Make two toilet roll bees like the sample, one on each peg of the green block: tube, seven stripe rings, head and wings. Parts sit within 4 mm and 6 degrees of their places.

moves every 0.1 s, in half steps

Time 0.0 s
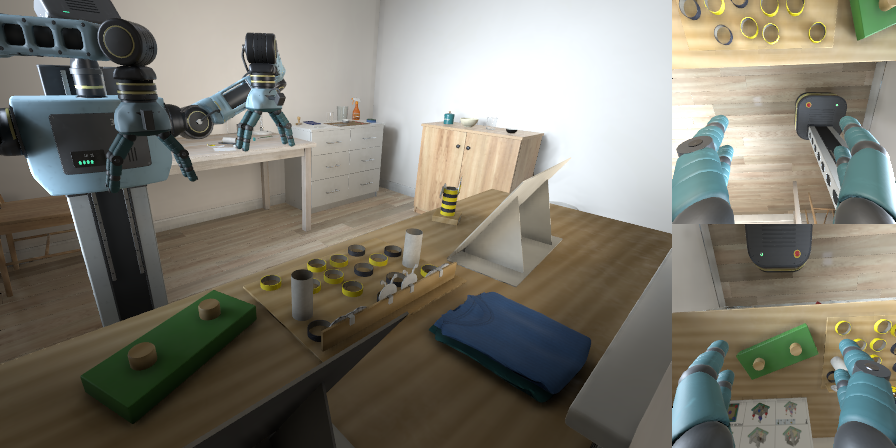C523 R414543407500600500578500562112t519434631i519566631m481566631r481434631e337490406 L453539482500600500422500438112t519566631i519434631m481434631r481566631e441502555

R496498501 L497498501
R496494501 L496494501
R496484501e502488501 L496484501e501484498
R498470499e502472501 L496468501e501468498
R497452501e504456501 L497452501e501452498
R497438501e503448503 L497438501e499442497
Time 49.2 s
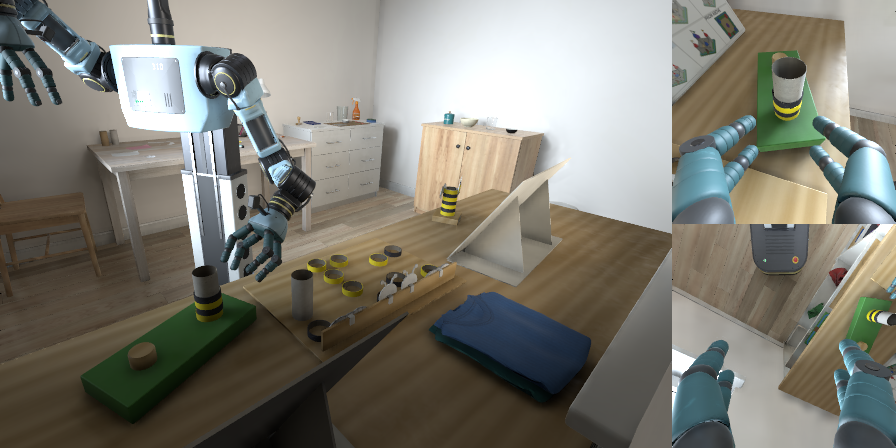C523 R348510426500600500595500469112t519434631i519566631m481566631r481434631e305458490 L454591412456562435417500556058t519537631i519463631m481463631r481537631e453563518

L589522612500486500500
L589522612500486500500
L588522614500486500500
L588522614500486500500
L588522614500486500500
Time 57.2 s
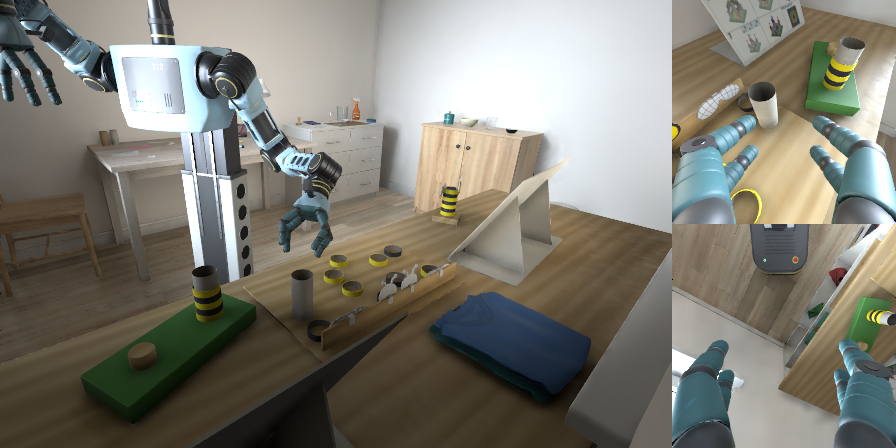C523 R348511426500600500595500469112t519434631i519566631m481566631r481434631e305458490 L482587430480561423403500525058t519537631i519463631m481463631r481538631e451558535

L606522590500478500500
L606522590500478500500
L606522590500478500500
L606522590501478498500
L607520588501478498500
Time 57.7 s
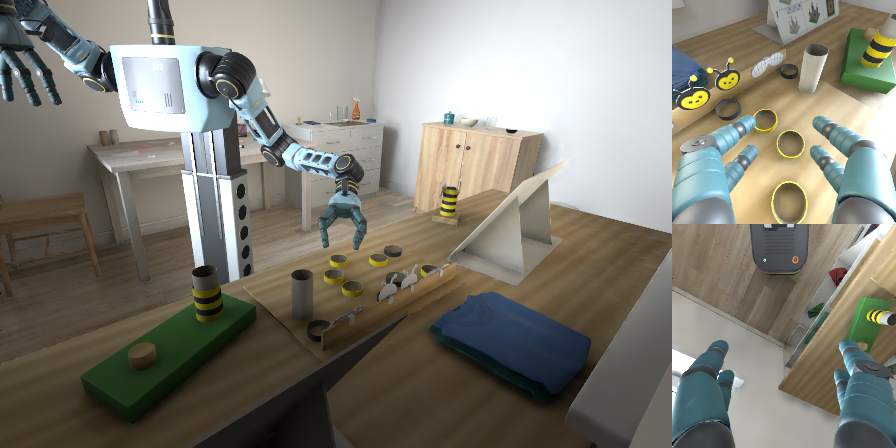C523 R348511426500600500595500469112t519434631i519566631m481566631r481434631e305458490 L505592448492561421400500510058t519537631i519463631m481463631r481538631e451554541

L607520588501478498500
L606520590500478500500
L604520589500478500500
L604522589500478500500
L605520587501478498500
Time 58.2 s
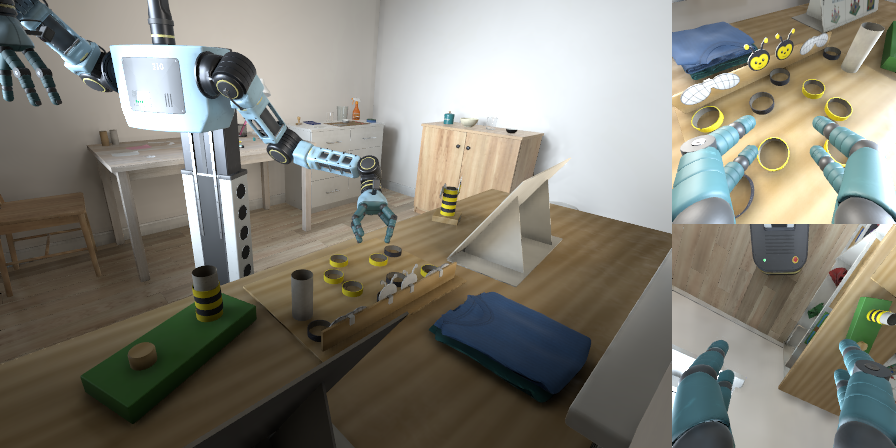C523 R348511426500600500595500469112t519434631i519566631m481566631r481434631e305458490 L526596465503561421400499496058t519537631i519463631m481463631r481538631e455552542

L600522584503478499500
L578528564503482499500
L551532543
L526526523500494500500
hold
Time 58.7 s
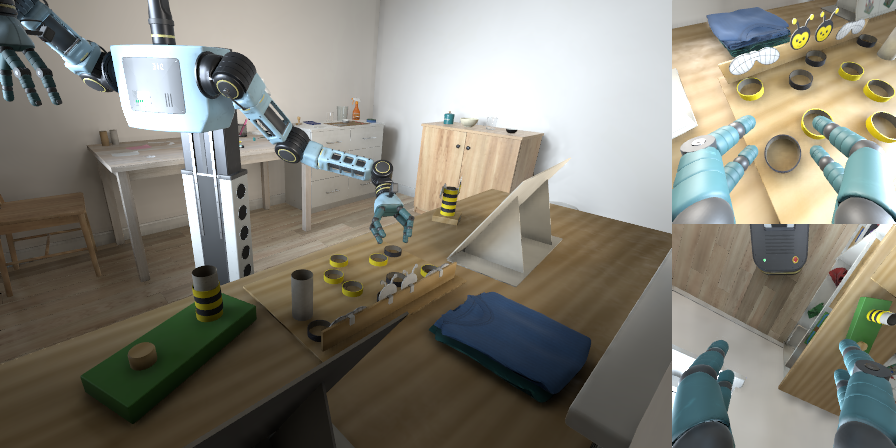C523 R348511426500600500595500469112t519434631i519566631m481566631r481434631e304458490 L541602478512561422401500485058t519537631i519463631m481463631r481538631e462550538

hold
hold
hold
L499512497t500497500i500504500m500504500r500497500
L500524494t500494499i500509499m500509499r500491499
L499534491t500498500i500503500m500503500r500497500
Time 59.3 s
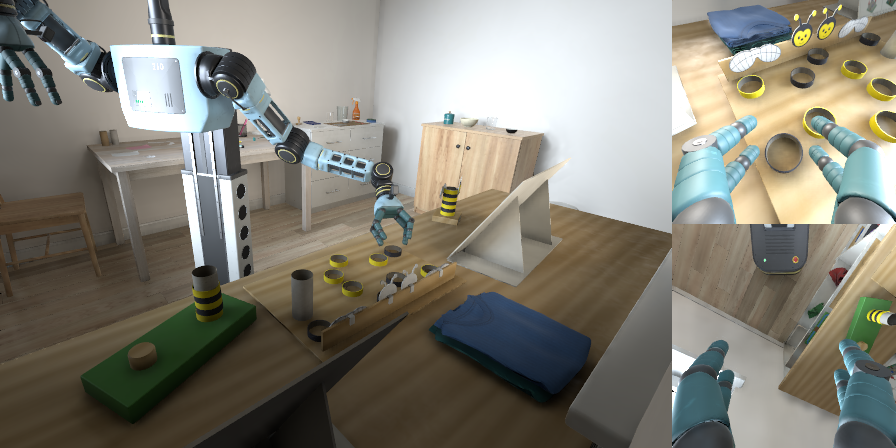C523 R348511426500600500595500469112t519434631i519566631m481566631r481434631e305458490 L542604478512561422401500485053t519535631i519466631m481466631r481535631e463551537

L499532491t500501500i500498500m500498500r500501500
L497522495
hold
hold
Li500501500m500501500r500499500
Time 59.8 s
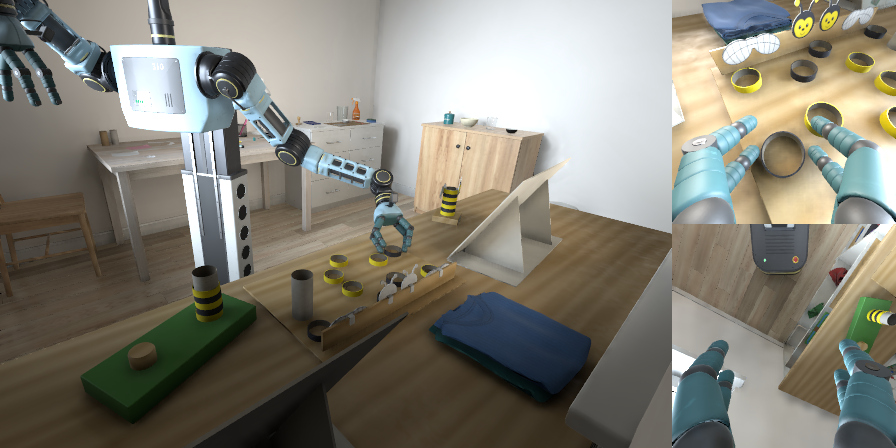C523 R348511426500600500595500469112t519434631i519566631m481566631r481434631e304458490 L541608476512561422401500485055t519535631i519464631m481464631r481536631e463552534

L499498502t500496499i500506499m500506499r500494499
Lt500496500i500504500m500504500r500496500
Li500505500m500505500r500495500
L497494501t500494500i500509499m500509499r500491499
L492472498t500500501i500499500m500501500r500499500
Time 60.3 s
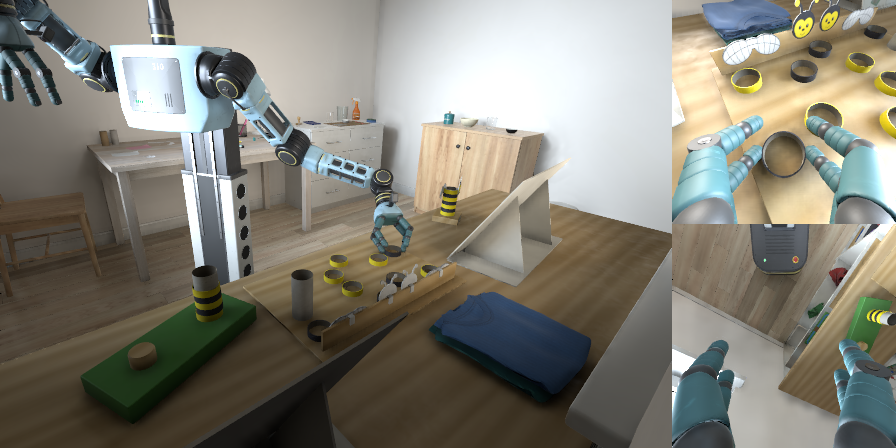C523 R348511426500600500595500469112t519434631i519566631m481566631r481434631e305458490 L541608476512561422401500485041t519529631i519472631m481469631r481531631e463552534

L483448488501502498500t500501500i500498500
L458434468501508498500m500499501r500501500
L429436444500514500500t500501500
L406448426499518502500
L394460417499522502500m500501500
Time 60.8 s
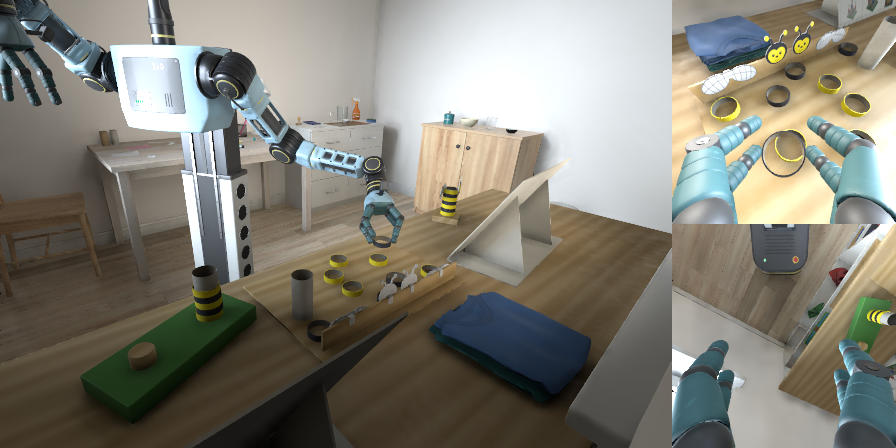C523 R348511426500600500595500469112t519434631i519566631m481566631r481434631e305458490 L530596466507562422400500491046t519532631i519469631m481467632r481532631e458552540

L391466413498522499500
L389468413497522501500
L389468413497522501500
L389468413497524501500
L391468413499524502500m500501499r500499500
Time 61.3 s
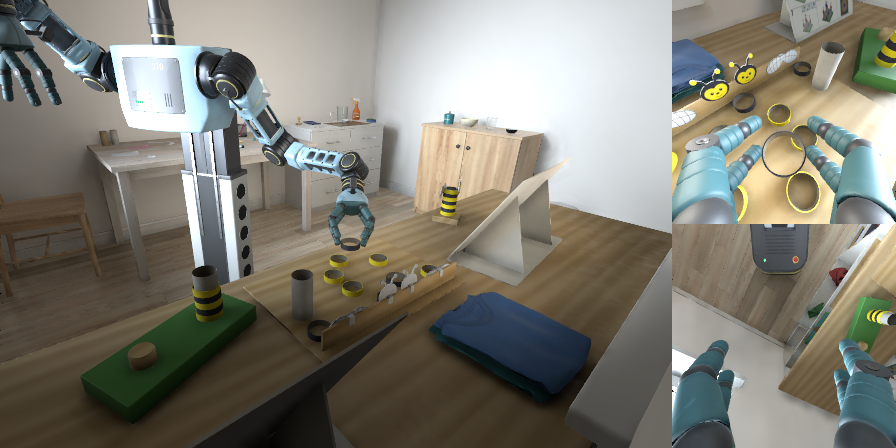C523 R348511426500600500595500469112t519434631i519566631m481566631r481434631e305458490 L507590448495562422400500507046t519532631i519469631m481468632r481532631e452554542

L391468413500522500500
L391468413500522500500
L389468413498522499500
L389466413497522501500
L391466413497522501500
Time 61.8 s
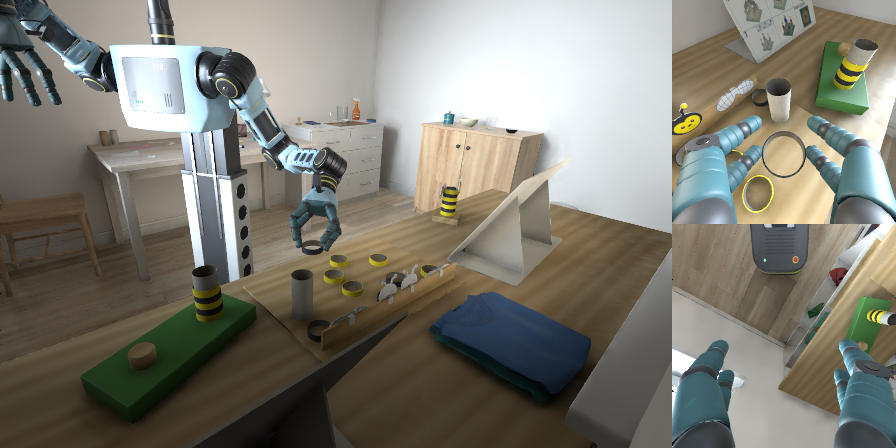C523 R348511426500600500595500469112t519434631i519566631m481566631r481434631e305458490 L484583429483562423402501522046t519532631i519469631m481468631r481532631e453556537

L391466413499522502500
L391468413500522500500
L390468415500522500500m500501500
L390468415500522500500
L392468416499522502500r500498499
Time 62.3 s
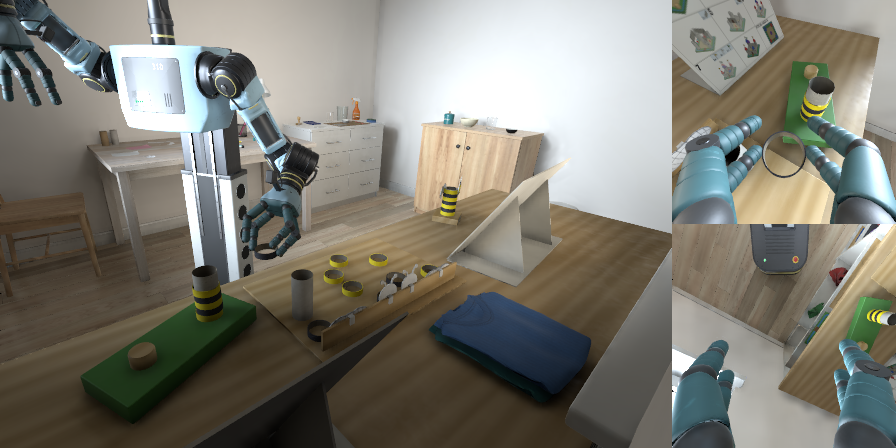C523 R348511426500600500595500469112t519434631i519566631m481566631r481434631e305458490 L460577410471562427407500537046t519532631i519469631m481468631r481532631e457560524

L393468414500522500500
L393468414498522499500
L398470418498520499500r500499500
L417486436500516500500
L442502457499512502500
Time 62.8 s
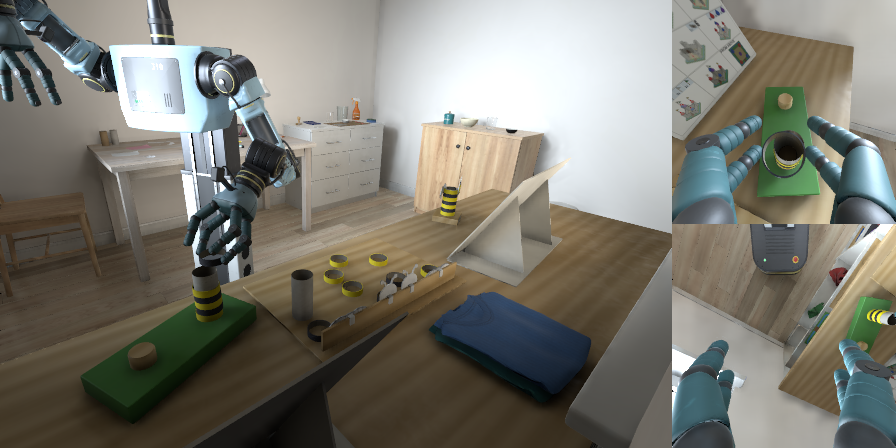C523 R348511426500600500595500469112t519434631i519566631m481566631r481434631e305458490 L440572393461562432413500550046t519532631i519469631m481468631r481532631e459561505

L469510480
Lm500501501
hold
L499498502
Lm500502500
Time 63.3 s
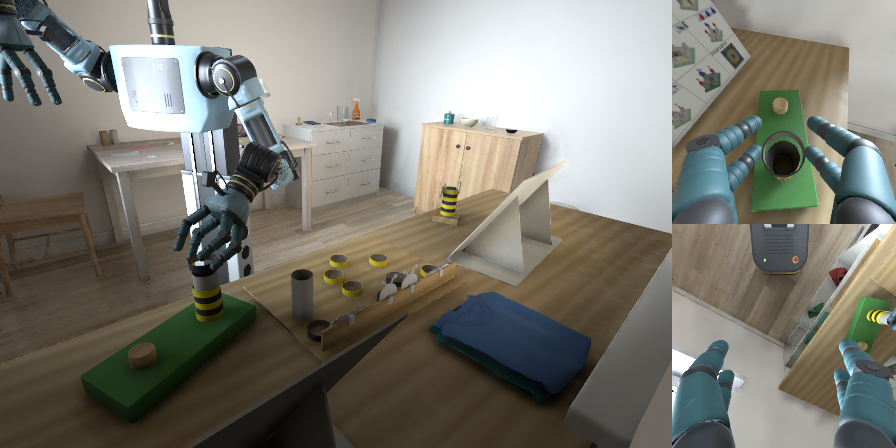C523 R348511426500600500595500469112t519434631i519566631m481566631r481434631e305458490 L437573391459561432414500551046t519532631i519469631m481468632r481532631e458562502

hold
Lr500499501
L499504504
L501514504
L501524504m500501499
L499530504
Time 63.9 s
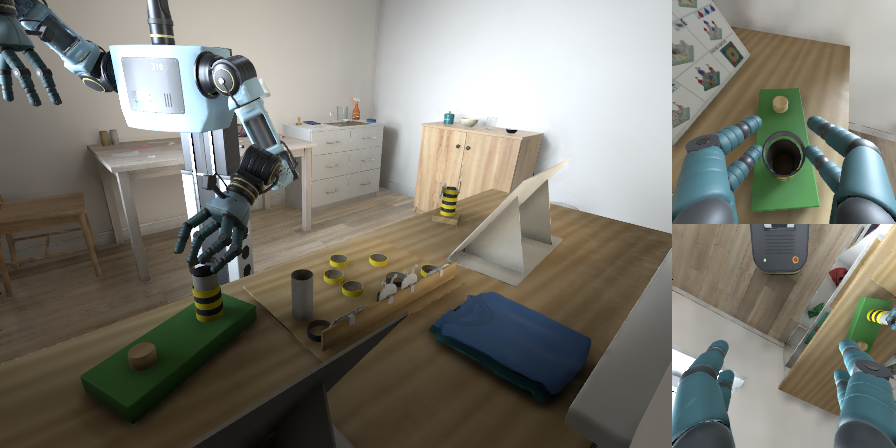C523 R348511426500600500595500469112t519434631i519566631m481566631r481434631e305458490 L437576391459562433414500551046t519532631i519469631m481468632r481532632e458562502

L499536504
L499542504r500499499
L499538504t500504500i500495500m500496500r500503499
Lr500504499
Lm500496500
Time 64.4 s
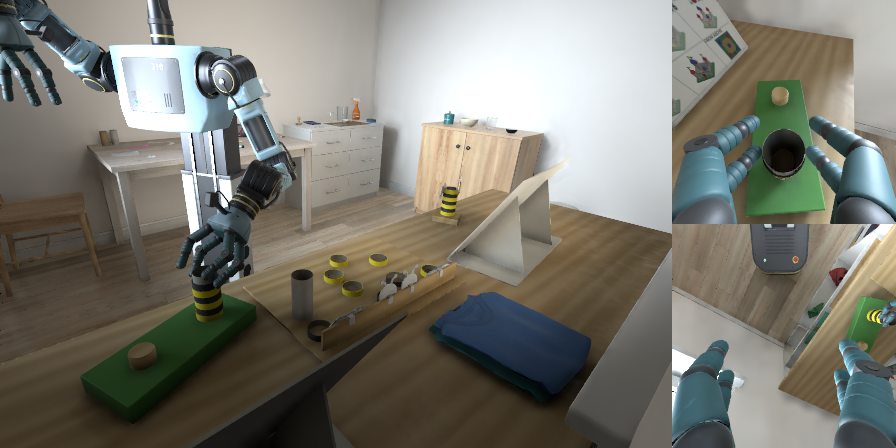C523 R348511426500600500595500469112t519434631i519566631m481566631r481434631e305458490 L437583391459561433414500551052t519534631i519466631m481466631r481534631e456563504

L499500502r500502500
Lm500499500
hold
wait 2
L515488519500498500500t500502500i500498500m500498500r500502500
L536480539500494500500
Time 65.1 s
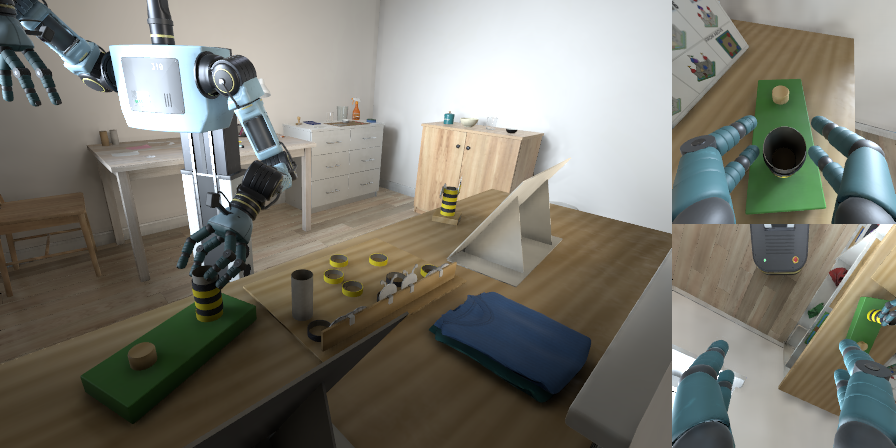C523 R348511426500600500595500469112t519434631i519566631m481566631r481434631e305458490 L439583393460562432414500551056t519536631i519464631m481464631r481536631e456563505

L566488563500488500500
L589504578498482499500
L603518587501480498500
L610524589501478498500
L612526590501478498500
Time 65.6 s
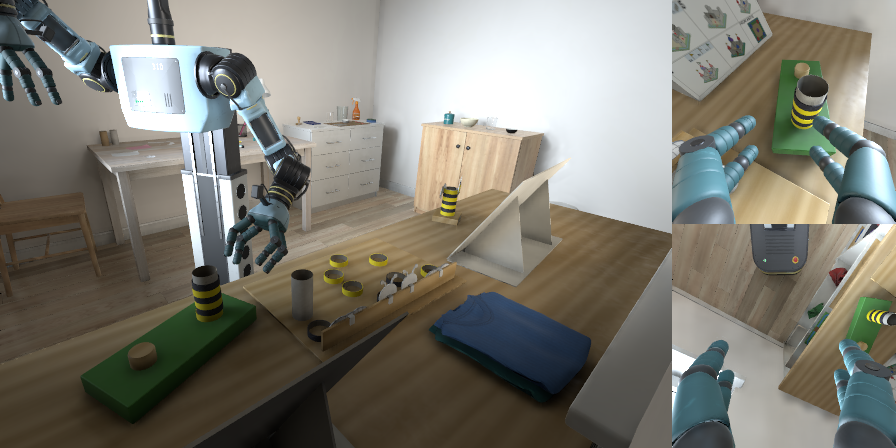C523 R348510426500600500595500469112t519434631i519566631m481566631r481434631e305458490 L456584407468562428409500541058t519537631i519463631m481463631r481537631e457560521

L612526590500476500500
L612526592500476500500
L612526592500476500500
L612526592501478498500
L612528592501478498500
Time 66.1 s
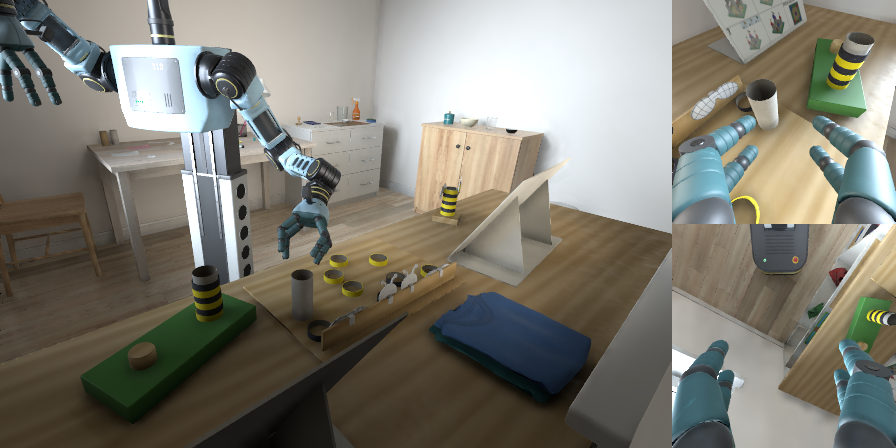C523 R348511426500600500595500469112t519434631i519566631m481566631r481434631e305458490 L482590427481562424403500524058t519537631i519463631m481463631r481537631e455556535

L609534588501478498500
L600542582500478500500
L571550560500484500500
L541556536500490500500
L516542516
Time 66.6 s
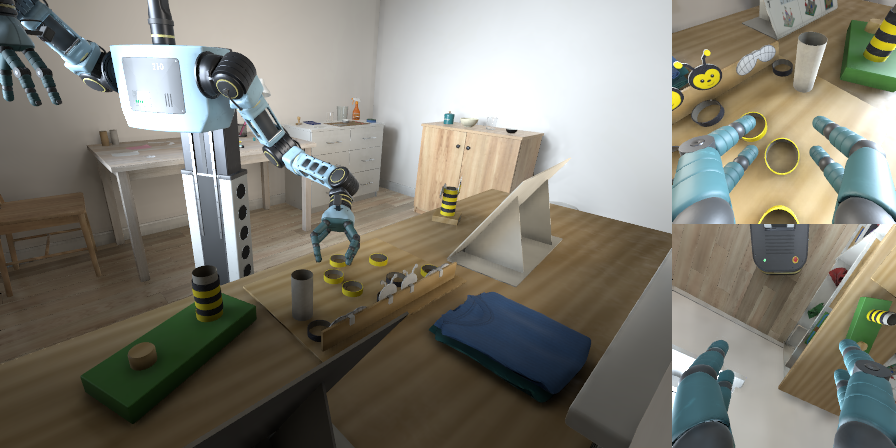C523 R348511426500600500595500469112t519434631i519566631m481566631r481434631e305458490 L498599440490561422401500513058t519537631i519463631m481463631r481537631e453555539

hold
hold
hold
hold
L498512499t500497500i500505500m500505500r500496500
L497526495t500493499i500510499m500510499r500490499
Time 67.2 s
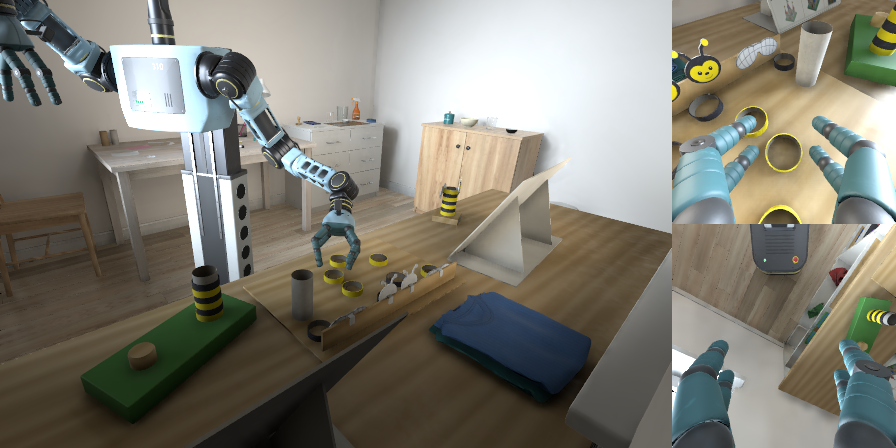C523 R348511426500600500595500469112t519434631i519566631m481566631r481434631e305458490 L499603441490562422401500512055t519536631i519465631m481465631r481536631e452555539

L498536493t500497500i500504500m500504500r500496500
L498534493t500502500i500498500m500498500r500502500
L497522497
Lt500502500
L497502501
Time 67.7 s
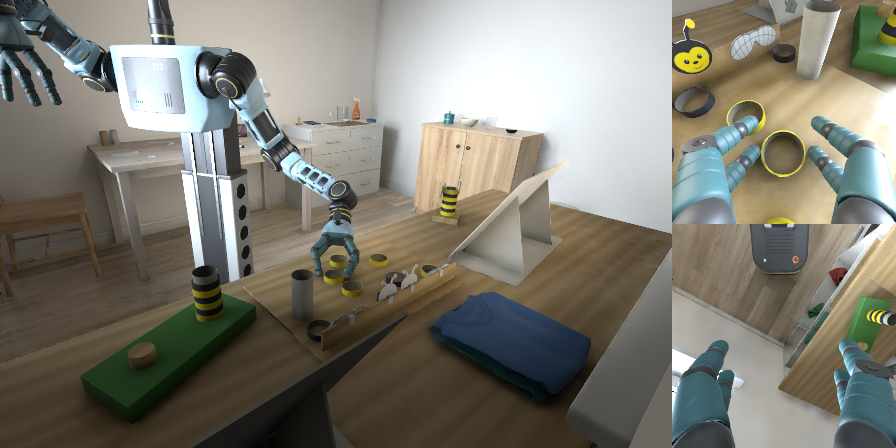C523 R348511426500600500595500469112t519434631i519566631m481566631r481434631e305458490 L499608439490562422401500512054t519536631i519465631m481465631r481535631e452557536

Lt500496500i500503500m500503500r500497500
Li500506500m500506500r500494500
Li500503500m500503500r500497500
Lt500497500i500505500m500505500r500495500
L497494501t500499500i500499500m500500501r500499500
L489478495500502500500
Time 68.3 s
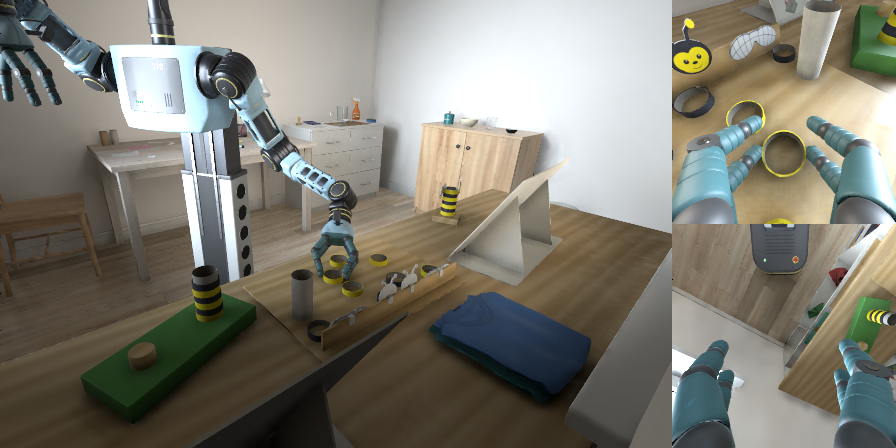C523 R348511426500600500595500469112t519434631i519566631m481566631r481434631e305458490 L499608439490562422401500512045t519531631i519470631m481468631r481532631e452557536

L476458484500504500500t500501500
L449444463498510499500m500501499
L425440445498514499500m500501499
L408438431500518500500
L404438426500520500500
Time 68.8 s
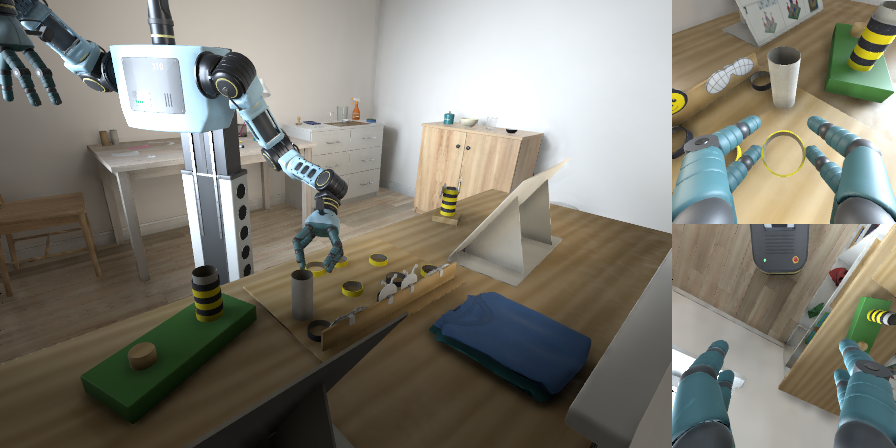C523 R348511426500600500595500469112t519434631i519566631m481566631r481434631e305458490 L486597429484562423402500520047t519532631i519468631m481468631r481532631e452557536

L404438426500520500500
L403438428498520499500m500501500
L401438427498520499500
L401438427499520502500
L401436427499520502500
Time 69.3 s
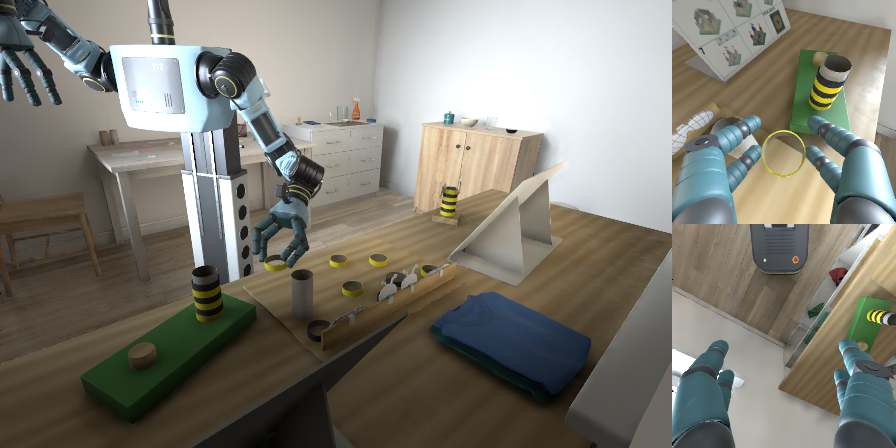C523 R348511426500600500595500469112t519434631i519566631m481566631r481434631e305458490 L465584413474562426406500534047t519532631i519468631m481468631r481532631e456559528

L404436426499520502500
L404438426498520499500
L403438428498520499500m500502500
L403442428500520500500
L408450431500518500500
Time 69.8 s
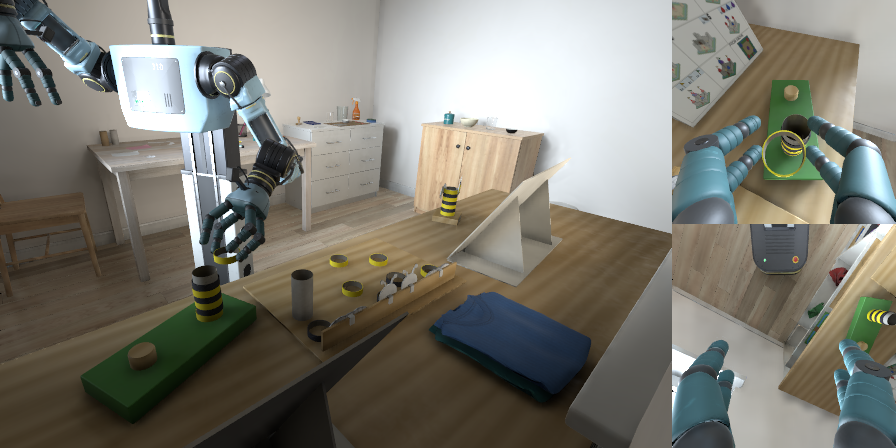C523 R348511426500600500595500469112t519434631i519566631m481566631r481434631e305458490 L447573399464562430411500546047t519532631i519468631m481468631r481532631e460561510

L430480449500514500500
L457512470
L480522490m500501500
L494516500497502501500
hold
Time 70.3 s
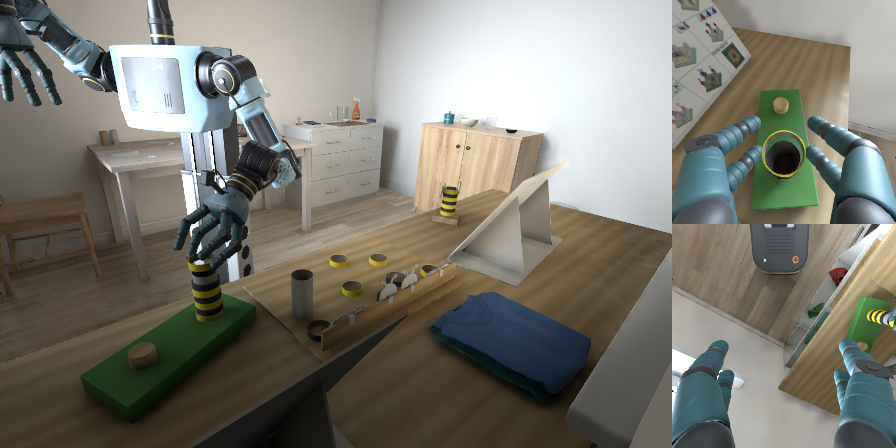C523 R348511426500600500595500469112t519434631i519566631m481566631r481434631e304458490 L437573391460562432414500551047t519532631i519468631m481468631r481532631e460561502

hold
hold
L499506502
L499514502
L499520502
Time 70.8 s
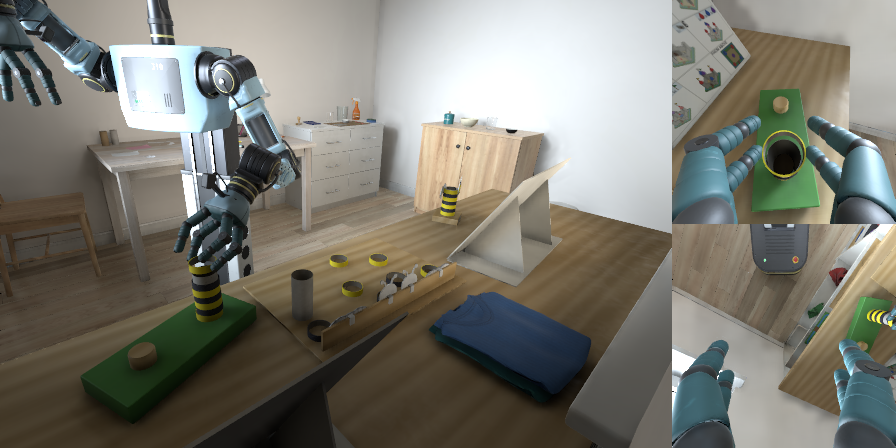C523 R348511426500600500595500469112t519434631i519566631m481566631r481434631e305458490 L437575391460562432414500551047t519532631i519468631m481468631r481532631e459561502

L499524502
L499524502r500499500
L499526504t500504500i500496500m500496500r500503500
L499518504
Lm500496500r500504500
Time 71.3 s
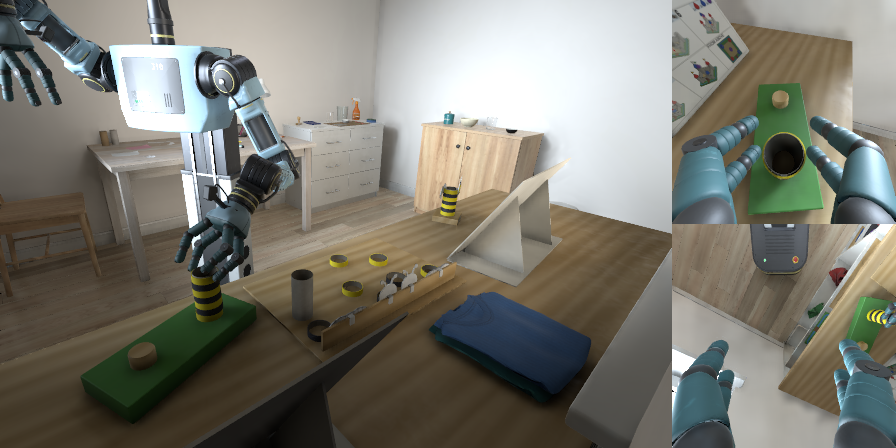C523 R348511426500600500595500469112t519434631i519566631m481566631r481434631e305458490 L437580391460562432414500552053t519535631i519465631m481466631r481534631e458562504

L499500502r500502500
hold
hold
L509478511
L523460522500498500500
L552454533500492500500
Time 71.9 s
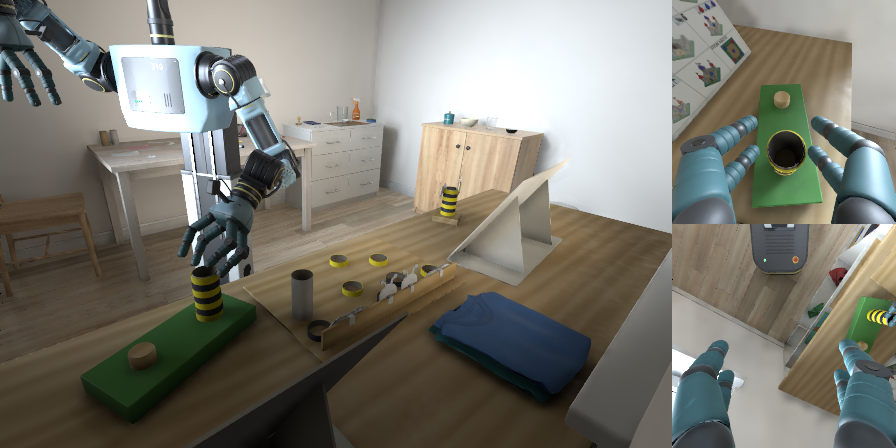C523 R348511426500600500595500469112t519434631i519566631m481566631r481434631e305458490 L439578392460561432414500551055t519536631i519464631m481464631r481535631e459561505

L582466538500486500500
L606488537500482500500
L617508535500478500500
L622520532500476500500
L623524530500476500500
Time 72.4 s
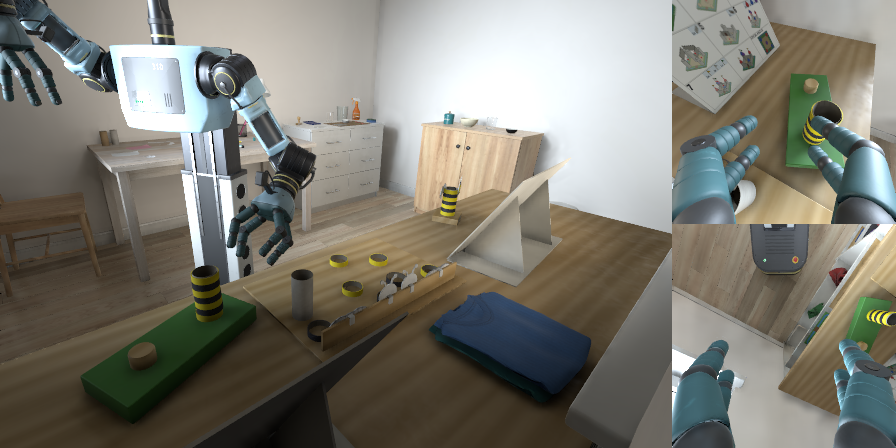C523 R348511426500600500595500469112t519434631i519566631m481566631r481434631e305458490 L462576400470561427408500538055t519536631i519464631m481464631r481535631e462559512

L621524529500476500500
L615524528501478498500
L588528521501482498500
L558532514501488498500
L527524508
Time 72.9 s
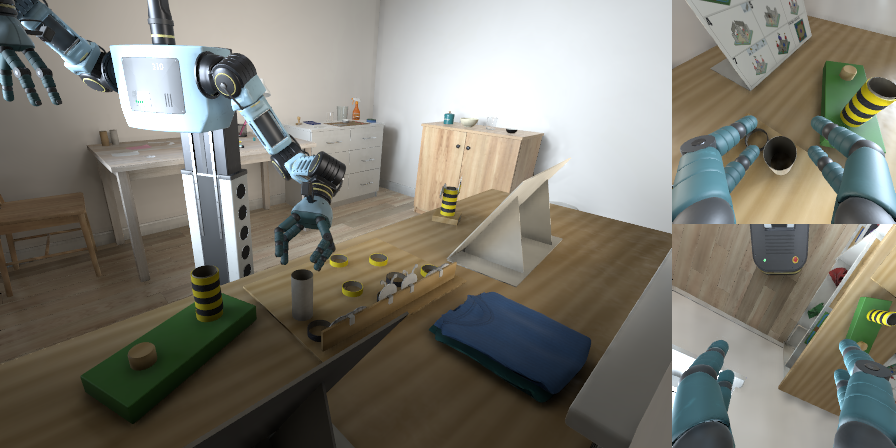C523 R348511426500600500595500469112t519434631i519566631m481566631r481434631e304458490 L482582404479562424404500527055t519536631i519464631m481464631r481535631e463558516

hold
hold
hold
hold
L498512499t500498500i500504500m500504500r500496500
L495526494t500494499i500509499m500509499r500491499
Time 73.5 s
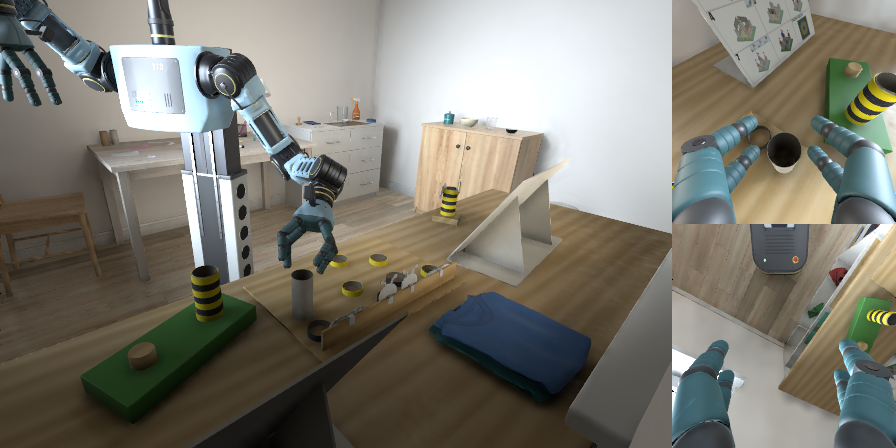C523 R348511426500600500595500469112t519434631i519566631m481566631r481434631e304458490 L483584404480562424403500526052t519535631i519466631m481466631r481534631e463559516

L494536492t500498500i500503500m500503500r500497500
L494534492i500498500m500499500r500502500
L495522496t500502501i500496501
L498510499
hold
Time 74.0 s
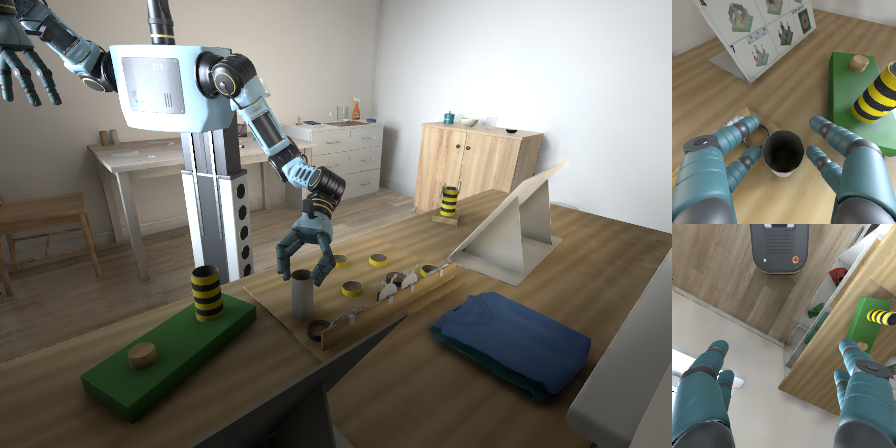C523 R348511426500600500595500469112t519434631i519566631m481566631r481434631e304458490 L482589403480562424403500526052t519534631i519466631m481467631r481534631e461560514

Lt500495500i500505500m500504500r500495500
Lt500496499m500505499
Lt500496500m500504500r500496500
Lt500497500i500504500m500504500r500496500
L497494501t500494499i500509498m500509499r500491498
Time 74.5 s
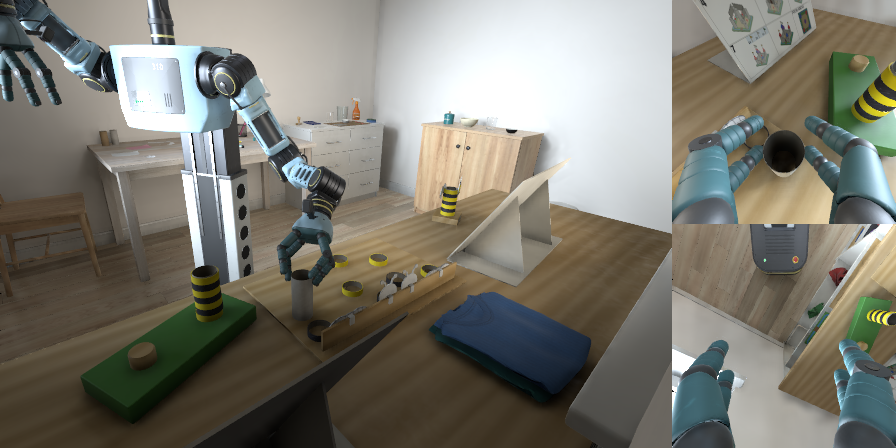C523 R348511426500600500595500469112t519434631i519566631m481566631r481434631e304458490 L482589403480562424403500526042t519529631i519471631m481471631r481529631e461560514

L492472498t500499500i500501500m500501500r500499500
L482448490t500501500i500498500
L455438471
L423442451t500502500
L399456433
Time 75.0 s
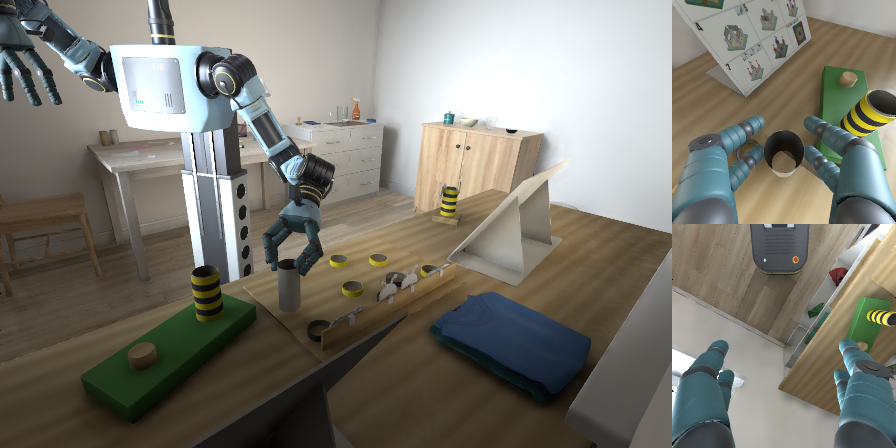C523 R348510426500600500595500469112t519434631i519566631m481566631r481434631e304458490 L474580397480562424403500526041t519528631i519472631m481471631r481529631e462559512

L387466425
L386474422
L384476422
L384476422m500500501
L384476422
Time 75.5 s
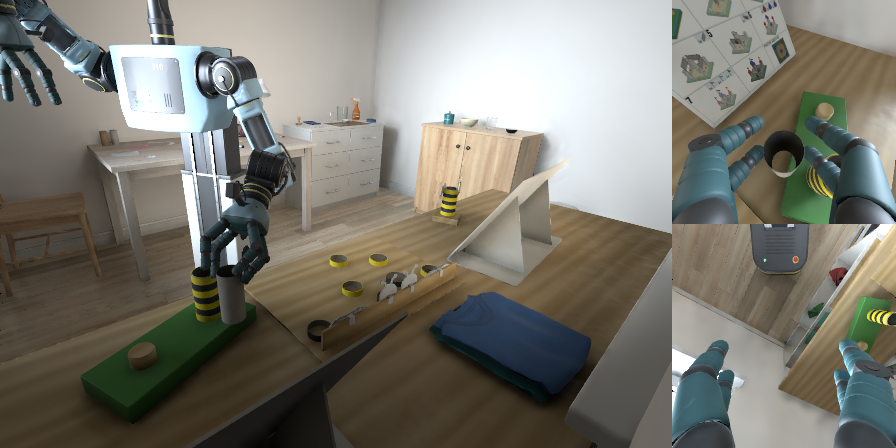C523 R348511426500600500595500469112t519434631i519566631m481566631r481434631e305458490 L450575380480562424403500526041t519529631i519471631m481471631r481529631e457562497

L384476422
L384476422m500501500
L385478424
L391480428m500501499
L411494443
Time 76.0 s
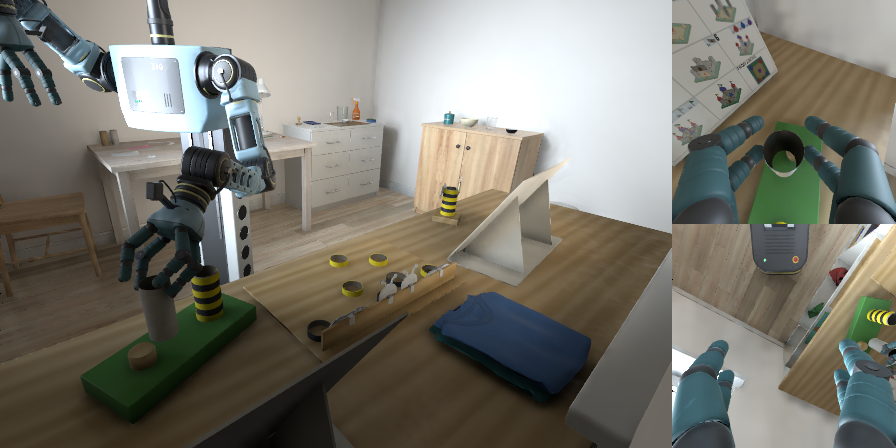C523 R348511426500600500595500469112t519434631i519566631m481566631r481434631e305458490 L427571363480562424403500526041t519529631i519471631m481471631r481529631e445561479

L439508462
L466512483
L487508496
Lm500501500
hold
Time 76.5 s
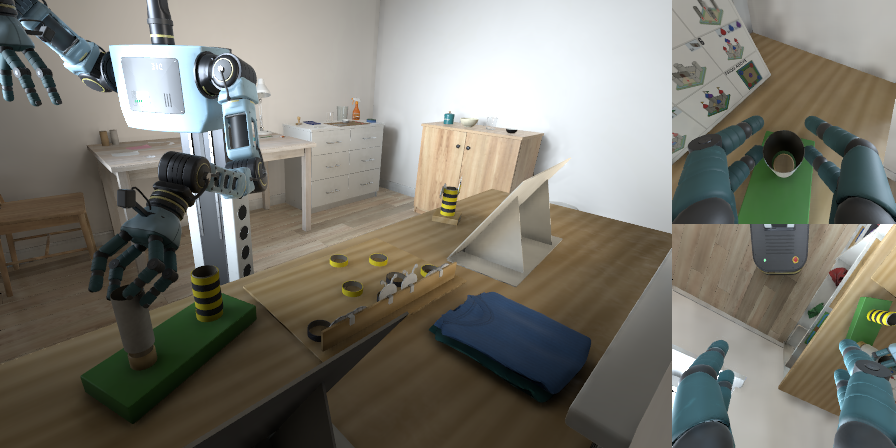C523 R348511426500600500595500469112t519434631i519566631m481566631r481434631e305458490 L421573359480562424403500526041t519529631i519471631m481471631r481529631e440560474

Lm500502500
hold
L499504502r500499500
L499512502
L499520504
L499526504
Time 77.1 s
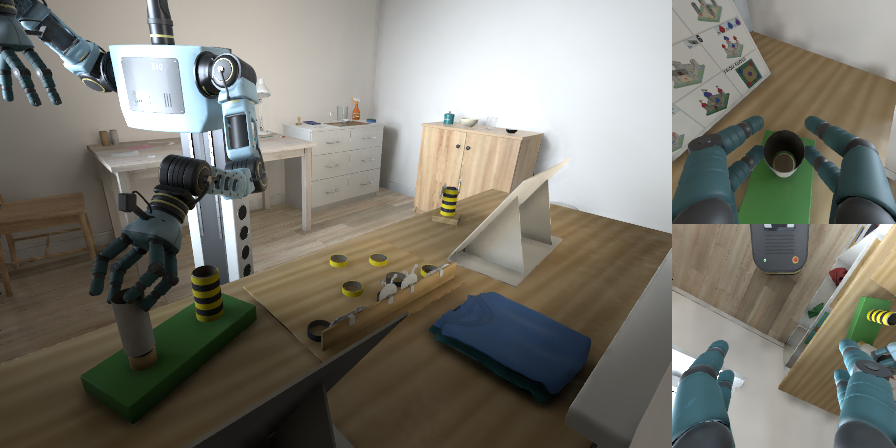C523 R348511426500600500595500469112t519434631i519566631m481566631r481434631e305458490 L421574359480562424403500526041t519529631i519471631m481471631r481529631e440560475

L499530504
L499538504r500498500
L499534504
L497522503
L499508502
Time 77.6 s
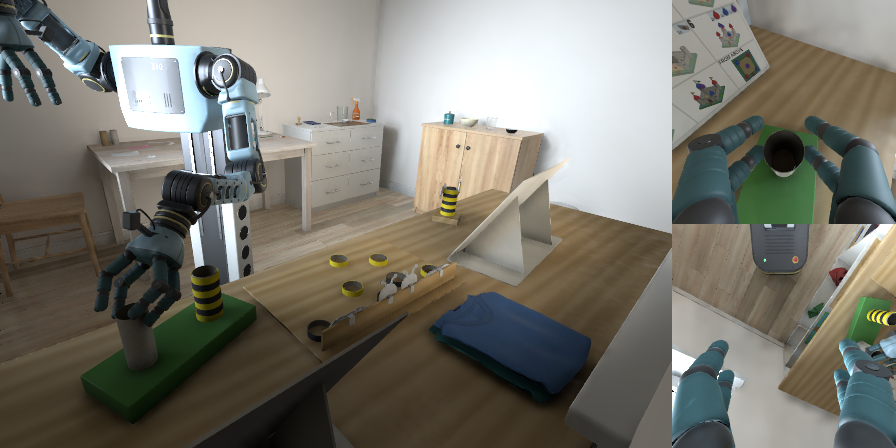C523 R348511426500600500595500469112t519434631i519566631m481566631r481434631e305458490 L421581359480562424403500526041t519529631i519471631m481471631r481529631e440561476

hold
hold
hold
hold
Lt500505500i500494500m500495500r500505500
Lm500494500r500506500
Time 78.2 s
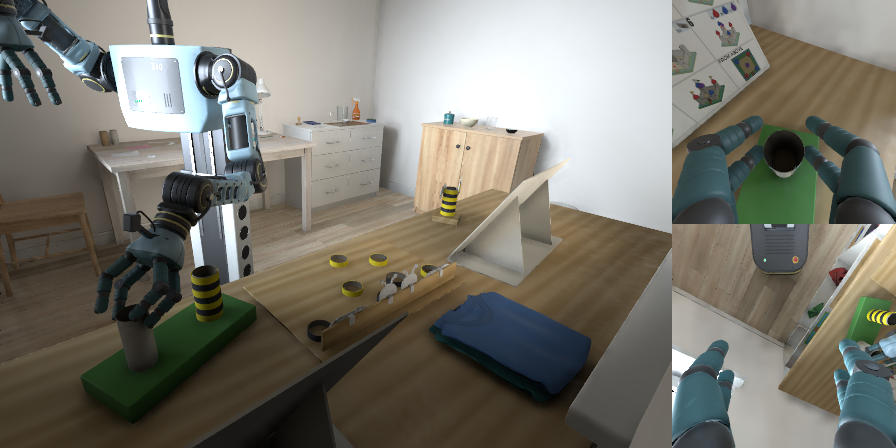C523 R348511426500600500595500469112t519434631i519566631m481566631r481434631e305458490 L421582359480562424403500526043t519530631i519470631m481471631r481530631e440561476

Lm500494500
Lm500497500
Lr500501500
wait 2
L502472515t500504500i500497500m500497500r500503500
L507446532
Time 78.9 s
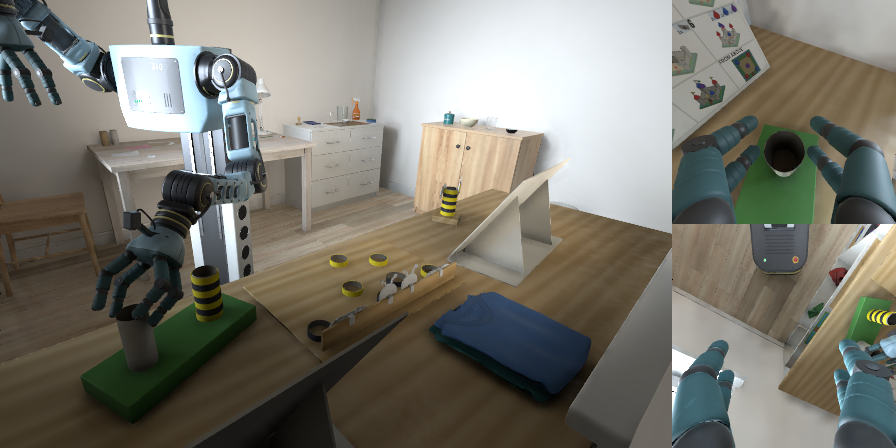C523 R348511426500600500595500469112t519434631i519566631m481566631r481434631e305458490 L421580360480562424403500526055t519536631i519465631m481465631r481535631e440561477

L520420557
L534412578500498500500e537508541
L552424596
L567450607500496500500
L579484611
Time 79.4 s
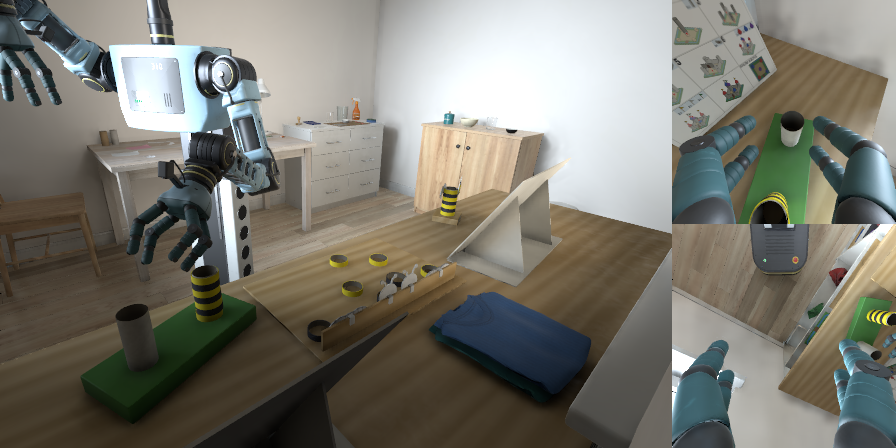C523 R348511426500600500595500469112t519434631i519566631m481566631r481434631e305458490 L431565377481561423403500524058t519538631i519463631m481463631r481537631e447563487

L584512612500496500500
L587530609500496500500
L589540610
L590544608502494501500
L590546608
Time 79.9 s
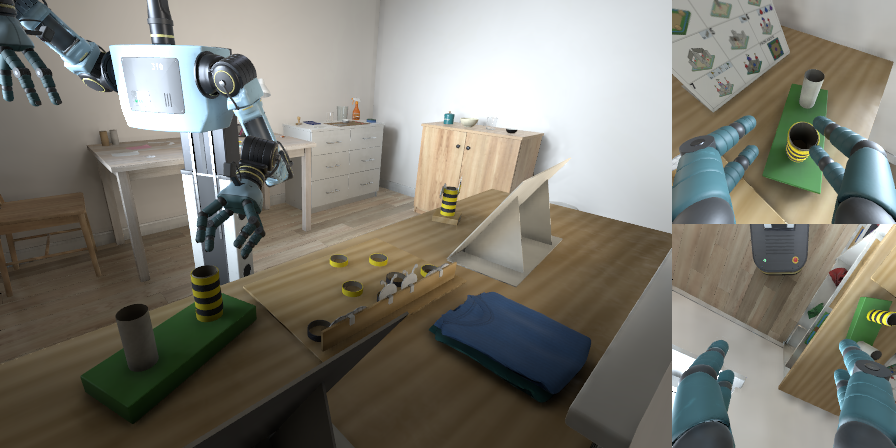C523 R348511426500600500595500469112t519434631i519566631m481566631r481434631e305458490 L449572400483561423402500522058t519538631i519463631m481463631r481537631e453564512

L590546606503494499500
L590546606501494498500
L590544606
L590544608500494500500
L590544608
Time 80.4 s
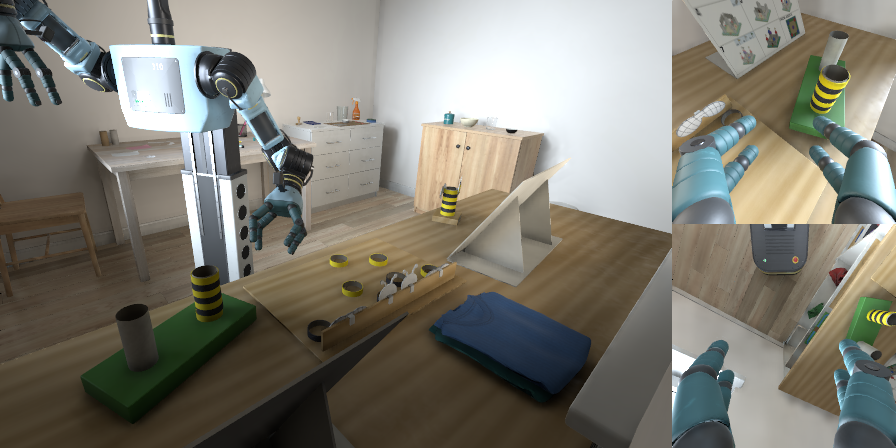C523 R348511426500600500595500469112t519434631i519566631m481566631r481434631e305458490 L466581420485561422402500519058t519538631i519463631m481463631r481537631e453557535

L590544608500494500500
L590544606
L589544605501494498500
L589546605
L589546605500494500500
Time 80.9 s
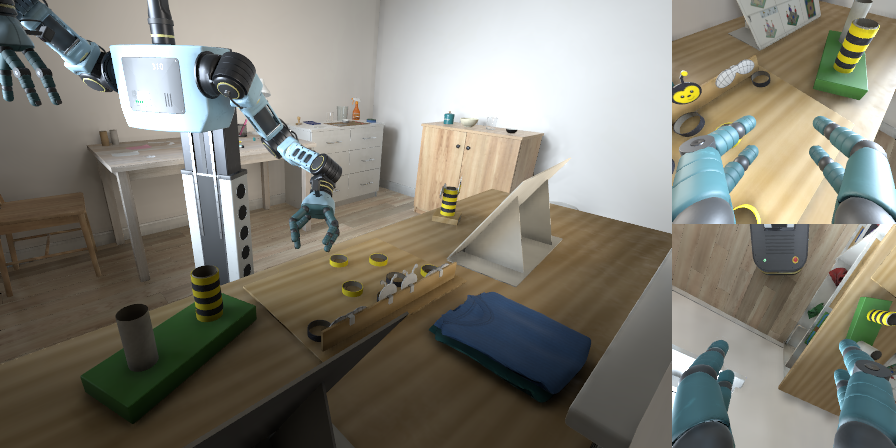C523 R348511426500600500595500469112t519434631i519566631m481566631r481434631e305458490 L487591444488561422401500515058t519538631i519463631m481463631r481537631e450549548

L589544605500494500500
L584544600
L565544579
L542542553501498498500
L521530527
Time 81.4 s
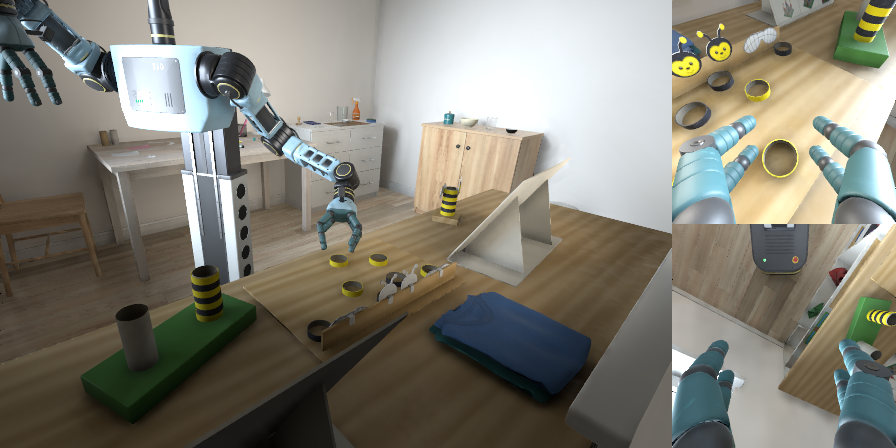C523 R348511426500600500595500469112t519434631i519566631m481566631r481434631e305458490 L501601461490561421401500513058t519538631i519463631m481463631r481537631e449548551

hold
L501504504
hold
hold
L499512497t500497500i500504500m500504500r500496500
